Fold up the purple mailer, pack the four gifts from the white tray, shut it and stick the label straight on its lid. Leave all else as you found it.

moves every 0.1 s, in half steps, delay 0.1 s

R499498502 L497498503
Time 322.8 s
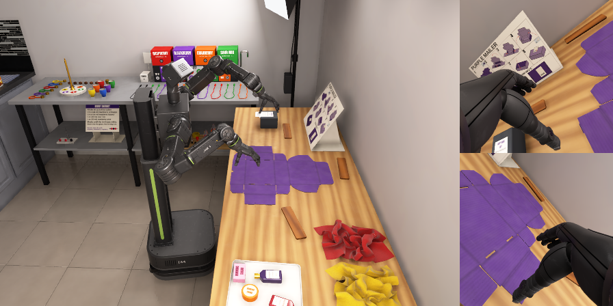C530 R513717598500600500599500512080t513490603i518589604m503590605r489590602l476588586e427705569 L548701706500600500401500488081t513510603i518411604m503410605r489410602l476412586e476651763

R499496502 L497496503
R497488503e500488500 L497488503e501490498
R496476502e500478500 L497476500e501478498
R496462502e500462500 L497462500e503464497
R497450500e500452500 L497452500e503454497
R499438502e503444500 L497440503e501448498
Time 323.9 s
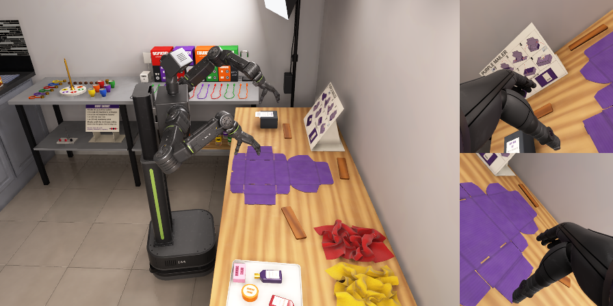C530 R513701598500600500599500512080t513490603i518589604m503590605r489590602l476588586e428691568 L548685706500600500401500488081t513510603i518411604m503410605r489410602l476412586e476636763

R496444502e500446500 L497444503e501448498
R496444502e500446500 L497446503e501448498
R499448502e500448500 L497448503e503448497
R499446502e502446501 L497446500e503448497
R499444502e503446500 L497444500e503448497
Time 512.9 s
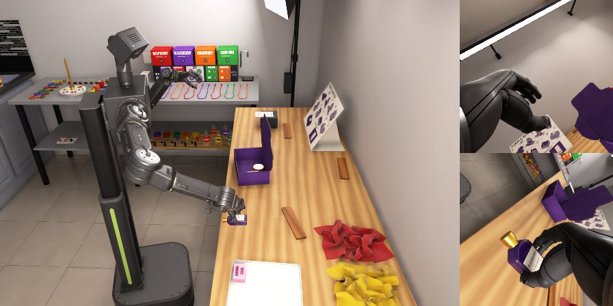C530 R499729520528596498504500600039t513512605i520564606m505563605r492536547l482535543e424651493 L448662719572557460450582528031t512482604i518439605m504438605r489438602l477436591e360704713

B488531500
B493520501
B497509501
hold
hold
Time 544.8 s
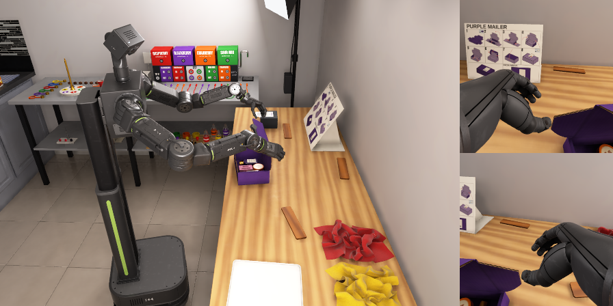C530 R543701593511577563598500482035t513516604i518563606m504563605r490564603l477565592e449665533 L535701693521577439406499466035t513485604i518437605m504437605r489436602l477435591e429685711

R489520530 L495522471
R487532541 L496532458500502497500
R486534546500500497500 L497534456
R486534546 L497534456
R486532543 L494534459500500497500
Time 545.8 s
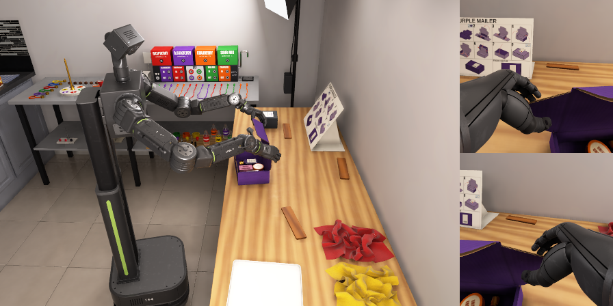C530 R541710604512576563598499482035t513516604i518563606m504563605r490564603l477565592e450671538 L534710682523576439406501467035t513485604i518437605m504437605r489436602l477435591e428690705

Lm500505500r500505500
Rt500504500i500494500m500495500r500494499l500496500 Lt500496500i500505500m500505500r500505500l500505500
Rt500504500i500494500m500495500r500494500l500496500 Lt500496500i500505500m500505500r500505500l500505500
Rt500504500i500494500m500495500r500494500l500496500 Lt500496500i500505500m500505500r500505500l500505500
Rt500504500i500494500m500495500r500495500l500495500 Lt500496500i500505500m500505500r500505500l500505500
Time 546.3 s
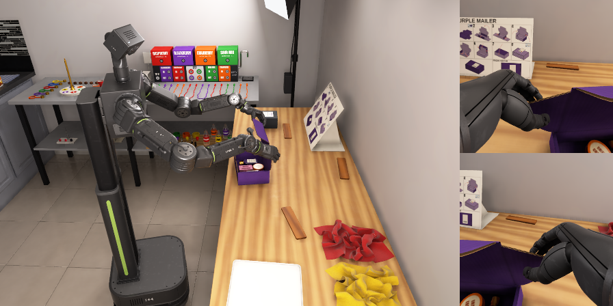C530 R541710604512576563598499482021t513522605i518555606m504556605r490555602l477560592e450671538 L534710682522576439406501467021t513478604i518444605m504445605r489444602l477444591e428690705

Rt500504500i500494500m500495500r500494500l500495500 Lt500496500i500505500m500505500r500505500l500505500
Rt500504500i500494500m500495500r500494500l500494500 Lt500496500i500505500m500505500r500505500l500504500
Rt500505500i500494500m500495500r500494500l500494500 Lt500496500i500505500m500505500r500505500l500504500
Rt500505500i500493500m500495500r500494499l500494500 Lt499495500i500505500m500505500r500505500l500505500
Rt500505500m500495500r500500499l500494500 Lt499495500i500505500m500505500r500506500
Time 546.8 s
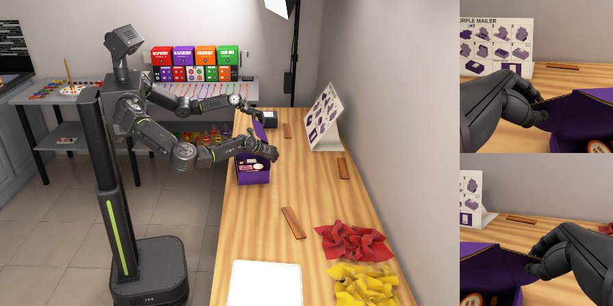C530 R541710604512577563598499482007t513528605i518546606m504548605r489547603l477552592e450671538 L534710682522576439406501467008t513473605i518451605m504452606r489451602l477450591e428690705

Rt500500499m500495500l500494500 Lt500495500i500505500m500506500r500501500l500505500
Rt501509497i499495498m500498499r500498499l500492500 Lt500499500m500501500r500502499l500505500
Rt503526488i498487493m500495496r501496499 Lt502482493i499508496m500504497r501504498
Rt506539476i498479488m500491493r501495498 Lt505467481i499516491m500508494r501506498l500503500
R494498501501502498500t507541472i497478486m501489493r501493497 L496498502500498500500t507459471i498520487m501513492r501507497
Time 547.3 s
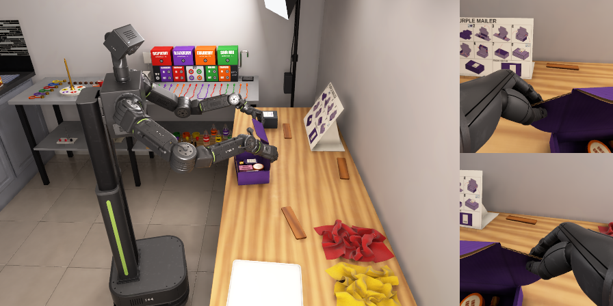C530 R541710604512577563598499482000t513532604i519541605m504544605r489547602l476542592e450671538 L534710682522576439406501467000t513468604i517458605m503456605r489453602l477457592e428690705

R492498501504514498500i495477486l500499499 L492498501497484497500t507461472r501507497e491510505
R487500500507530498500t507538474i497475485 L487500503493470497500i499522487m502514492l500501500e480522509
R483500499511540496500m503489494 L483498502489460494500t506462473l500501500e471530507
R482502501511546496500 L482500501487454494500e469530503
R482502501512548494500 L480500499488452493500e473530496
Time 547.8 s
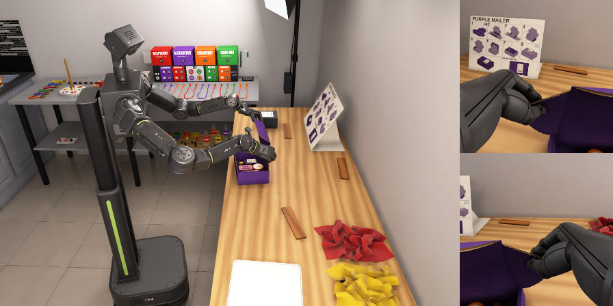C530 R539710605523574564595498467000t513533603i518542605m504544604r489546602l477540591e448674537 L533710682534573441412502452000t513466603i518458604m504456605r490454602l477459592e425693706

R482502501512548494500 L481500498488452493500e475528493
R480502502513550493500 L480500496489452491500e477528484
R479502504513550493500 L478502495489452491500e480524484
R477502507512550492500 L476502491489452491500e484518485
R474502510510550490500 L476502488489452491500e490514487
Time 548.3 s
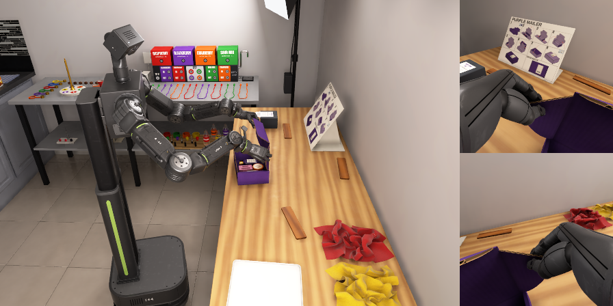C530 R537710605545567559580499441000t512533603i517541605m507544604r489548602l477541591e444683540 L531710681554568450430502428000t512467603i518458604m504455605r490452603l477459592e419700704

R471502513510550490500r501491496e498540544 L474502484490452490500e496510486
R469504519510548490500 L474502479492452488500e499506482
R467502535509544489500e496546569 L471502466492454488500e502510463
R463502549508540491500e473578604 L471502450493460489500e501514444
R468502562505528494500e468580613 L476500437493472492500e506512435
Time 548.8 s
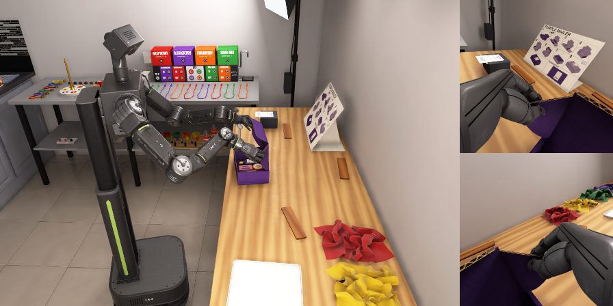C530 R531710608568559543554498416000t511533603i517541605m507544604r489547602l477541591e443692549 L526711677574560470461502408000t512466603i518458604m504456605r490453602l477459592e417702701

R474502564504518498500t509537474i497474484m497489494e469566609 L487500433e512504440
R484500549i497472483r501497499e481538575 L495498449t507463473i498524485r500503499
L498498468
R495500519 Lt504464475i498527484m501513493r500501500
Rt503536475m499489494 L498498483
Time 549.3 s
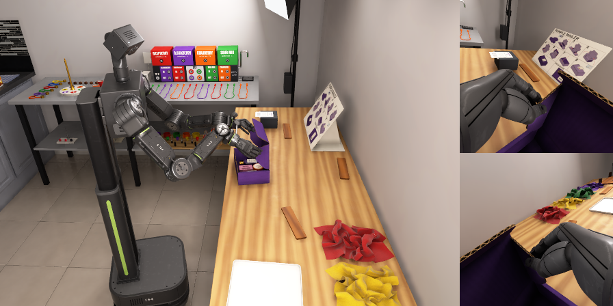C530 R528711616574558535543499410000t516534603i518546607m505544605r490540599l477541591e437703566 L524711669579557478472501404000t516465603i517454606m504456605r490460600l477459592e418704692

hold
Rt502535476i497468480
Rm498487493 Lt502465476i498526485r500502499
R494500513501494498500t501533479i497472484m497489494r500501501 L497500487t501467479i499525486
R481510513503492493500t500528484i497475487m498490495e477516502 L484510485498504493500t500472484i499522489m502512494r500501500
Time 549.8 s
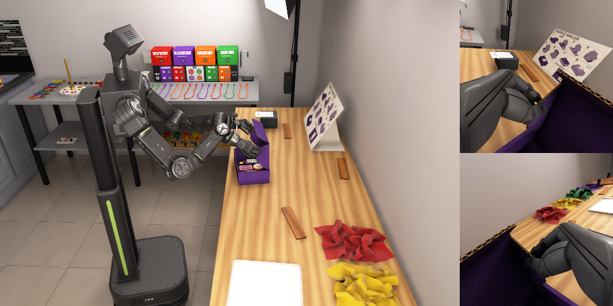C530 R528711616574558534542499409000t517534603i518546607m506545605r490540599l477541591e437704567 L524711669579557478472501404000t515465603i517453606m502456605r490460600l477459592e418704692

R466522514503492487500t499524487i498476488m502496498e456532503 L468520482499504489500t499476487i499520490m502511495
R454534512504492483500t498521490i498477490m502497499e437542505 L457532480498504483500t497478489i499519491m502510495r500500501
R452540512502494481500t497519491i498478490r500501501e430544507 L455538482499506482500t496480491i499518492m501509496r500499501
R456544510502494481500t496517492i498479491e427540510 L456542485499506482500t496482492i499517493
R460544509501494483500t496516493e432536511 L461542484499506482500t495483492r500501500
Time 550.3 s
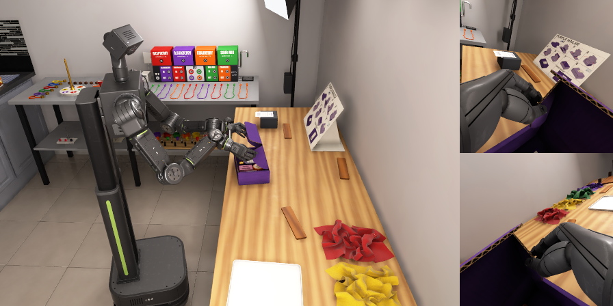C530 R522714616579550536543496410000t516534603i518548607m503544605r490541600l477541591e429709567 L518714668584551479474504404000t516466603i518452606m505454606r490460601l477459592e412708692

R474534507502494488500t495516493e450524508 L476532485500506487500t495483492i497516493m499509495r500501500
R487522507t495515493i498479491m500497498 L489520488t495483492i497516493m499508496
R497512507m500498499 Lt495484493
Li501519491m499508496
Li500516493
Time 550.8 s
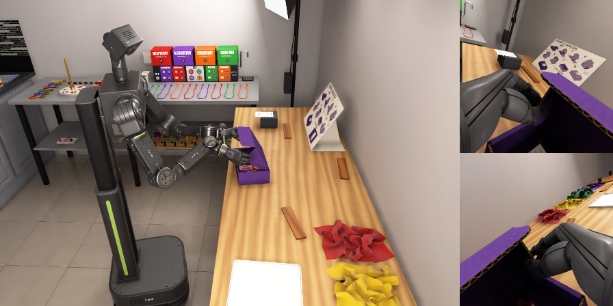C530 R517719616583543537544493410000t515533604i519548607m503543604r490542601l477541591e419714568 L513719667588543479473507404000t515466604i517452606m505455606r490461601l477459592e405711694

Rt495515494i497480492m500499500 Lt494484493
Lm500505497
R495514503500496497500 L495508493500506497500t492484493i496516494m501504498
R484530497499494492500 L483526496502508491500
R475548493499492486500t494515494m501497498 L473544501503508484500
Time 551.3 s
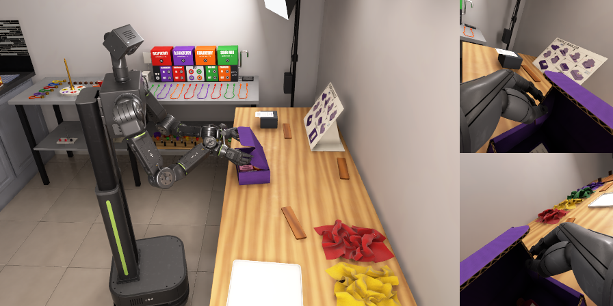C530 R517720616583542537543492410000t515532604i520548607m503543605r490542601l477541591e419714568 L512721667588543478473507404000t516466604i520451606m503457604r490461601l477459592e405711694

R473558489498490483500 L471556507504510483500
R478552492499492486500 L477550507504508485500t493485493i498517493
R487536497 L486532504
R495520503500496497500t496517493 L493516499501504496500
R499508504500496500500 Lt494482492i493514493m500502499
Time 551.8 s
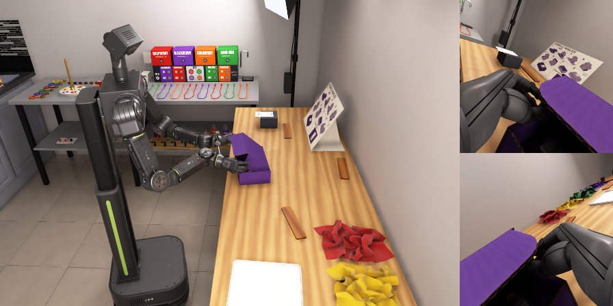C530 R513728614586534539545488412000t513531605i520545606m504541603r490542601l477541591e413716564 L508729669591534477471512405000t514468604i524455606m504458604r490461601l477459592e399714696

R499504504
R499504504
Rt497517493m500499499 L501500493502504501500
Rt498508497i498492497 Lt495482492i493515493m500502500
Rt500499500i500501500m500501500
R500502503r500501500l500501500 Li492516492
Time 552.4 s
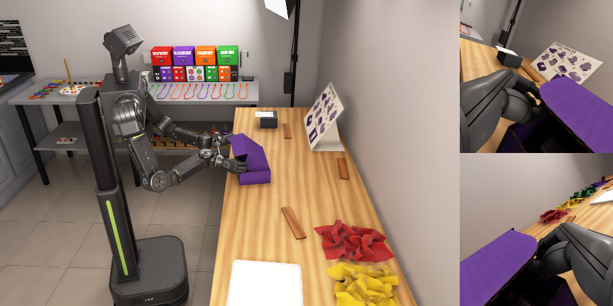C530 R512729614586533540546488412000t513531605i520546607m504542603r490542601l477541591e412716564 L508729669591534476471512405000t514468604i524454605m504458604r490461601l477459592e398714697

R502500501t500498500i499500500m500502500r500502500l500502500
R501498498t499498500i499500500m500503500r500503500l500503500
R497496497t499496500i499501500m500504500r500504500l499504500 Lt497482492i493516492
R480490489500498500500t499492500i500511499m500510501r500509501l499512501
R457482480t499490500i499514497m500512502r499511501l499514501e476498463 Li494518491
